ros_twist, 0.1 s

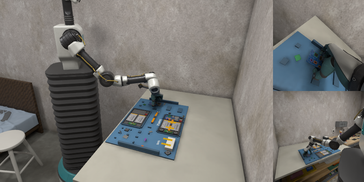R 566 -231 14, 0 0 -100, 50 86 0, 38, tips 15 10 115, 15 82 114, 6 43 75, -10 41 66, -21 40 59. Base. Camera 225 -1459 682, 15 90 -40, 99 -16 0

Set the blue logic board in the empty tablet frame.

twist: {linear: {x: 0.000, y: 0.001, z: -0.013}, angular: {x: 0.00, y: 0.00, z: 0.00}}
gripper: {position: 0.031}
thumb: {thumb_x: 0.012, thumb_y: 0.019, thumb_z: -0.008}
index: {index_x: 0.009, index_y: -0.014, index_z: -0.015}
middle: {middle_x: 0.000, middle_y: 0.000, middle_z: 0.000}
ring: {ring_x: 0.000, ring_y: 0.000, ring_z: 0.000}
little: {little_x: 0.000, little_y: 0.000, little_z: 0.000}
cmd_vel: {linear: {x: 0.000, y: 0.000}, angular: {z: 0.00}}
